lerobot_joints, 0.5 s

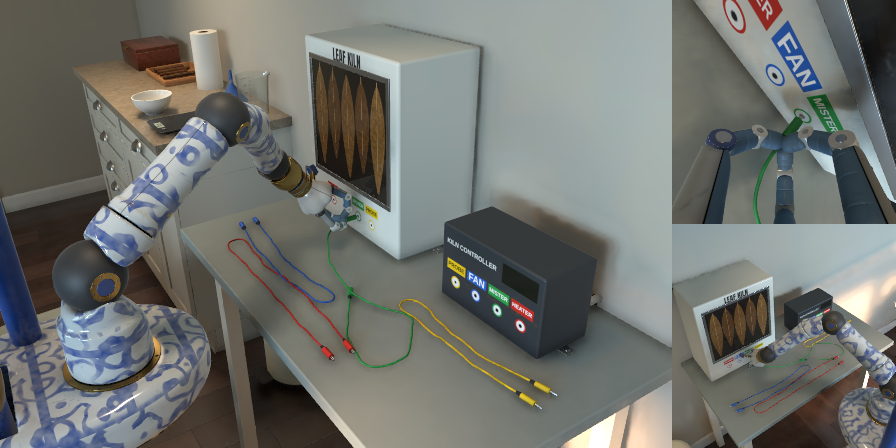R joints -13 53 30 86 88 -42 -17, 675 275 51, 67 -6 -74, 30 -89 35, 0, tips 0 -9 133, 5 3 131, -8 6 133. Torso joints 536. Base. Camera -9 -946 758, 42 78 -46, 87 -50 -5
{"j1.pos": -13.5, "j2.pos": 53.0, "j3.pos": 29.8, "j4.pos": 86.2, "j5.pos": 88.1, "j6.pos": -42.1, "j7.pos": -17.2, "grip.pos": 0, "thumb_x.pos": 0.0, "thumb_y.pos": -8.9, "thumb_z.pos": 133.0, "index_x.pos": 4.6, "index_y.pos": 3.2, "index_z.pos": 130.7, "middle_x.pos": -8.1, "middle_y.pos": 6.1, "middle_z.pos": 133.4, "t1.pos": 536.3, "forward.pos": 0.0, "left.pos": 0.0, "turn_left.pos": 0.0}

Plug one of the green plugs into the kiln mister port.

{"j1.pos": -13.4, "j2.pos": 53.8, "j3.pos": 29.8, "j4.pos": 84.7, "j5.pos": 88.7, "j6.pos": -41.9, "j7.pos": -18.5, "grip.pos": 0, "thumb_x.pos": 0.0, "thumb_y.pos": 0.5, "thumb_z.pos": 126.5, "index_x.pos": -5.0, "index_y.pos": -2.9, "index_z.pos": 123.2, "middle_x.pos": 4.2, "middle_y.pos": -2.6, "middle_z.pos": 122.9, "t1.pos": 536.3, "forward.pos": 0.0, "left.pos": -0.1, "turn_left.pos": 0.0}
